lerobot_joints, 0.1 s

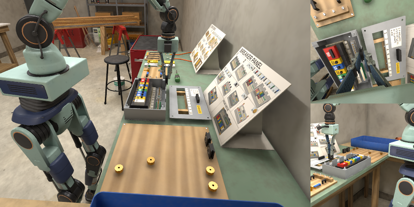R joints -35 38 0 98 0 44 116, 458 290 117, 1 0 -100, 99 15 1, 12. Torso joints 451. Base. Camera 580 -583 486, -17 83 -53, 98 21 1
{"j1.pos": -34.7, "j2.pos": 37.7, "j3.pos": -0.5, "j4.pos": 98.1, "j5.pos": -0.2, "j6.pos": 43.9, "j7.pos": 116.0, "grip.pos": 9, "t1.pos": 451.3, "forward.pos": 0.0, "left.pos": 0.0, "turn_left.pos": 0.0}

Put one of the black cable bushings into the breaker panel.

{"j1.pos": -34.8, "j2.pos": 38.3, "j3.pos": -0.3, "j4.pos": 98.1, "j5.pos": 0.1, "j6.pos": 43.2, "j7.pos": 116.0, "grip.pos": 0, "t1.pos": 451.4, "forward.pos": 0.1, "left.pos": 0.0, "turn_left.pos": 0.0}
